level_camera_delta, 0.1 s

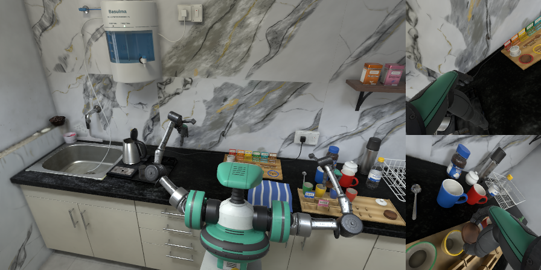R 740 900 1156, 3 100 2, 88 -3 47, 53, tips 14 11 124, 24 78 125, 6 80 125, -10 43 56, -22 42 51. L -123 702 1338, 0 100 0, -20 0 -98, 96, tips 15 12 123, 21 -106 124, 4 -106 125, -13 -107 122, -28 -104 102. Base. Camera 1010, 0 45 89, 100 1 0

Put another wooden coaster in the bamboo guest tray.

R449500530500500501485t500512499i499494499m500493499r500500500l501499500 L500500500 B500500500
